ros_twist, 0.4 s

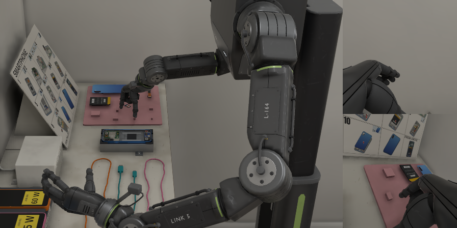R 337 -361 63, 12 8 -99, 53 -85 -1, 46, tips 13 -1 105, 13 77 107, 5 37 62, -9 34 55, -18 33 50. L 510 270 249, 30 -94 17, -91 -34 -23, 81, tips 13 10 103, 18 -89 104, 3 -89 105, -11 -90 102, -24 -88 86. Base. Camera 450 1328 971, -13 -87 -48, -99 14 3

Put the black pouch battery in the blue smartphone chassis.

right_twist: {linear: {x: 0.117, y: -0.212, z: -0.001}, angular: {x: 0.03, y: -0.13, z: -0.79}}
right_gripper: {position: 0.043}
right_thumb: {thumb_x: 0.000, thumb_y: 0.000, thumb_z: 0.000}
right_index: {index_x: 0.000, index_y: -0.003, index_z: 0.000}
right_middle: {middle_x: 0.000, middle_y: 0.000, middle_z: -0.007}
right_ring: {ring_x: 0.000, ring_y: 0.002, ring_z: -0.007}
right_little: {little_x: 0.003, little_y: 0.003, little_z: -0.004}
left_twist: {linear: {x: 0.001, y: -0.001, z: 0.000}, angular: {x: 0.00, y: 0.00, z: 0.00}}
left_gripper: {position: 0.081}
left_thumb: {thumb_x: 0.000, thumb_y: 0.000, thumb_z: 0.000}
left_index: {index_x: 0.000, index_y: 0.000, index_z: 0.000}
left_middle: {middle_x: 0.000, middle_y: 0.000, middle_z: 0.000}
left_ring: {ring_x: 0.000, ring_y: 0.000, ring_z: 0.000}
left_little: {little_x: 0.000, little_y: 0.000, little_z: 0.000}
cmd_vel: {linear: {x: 0.000, y: 0.000}, angular: {z: 0.000}}
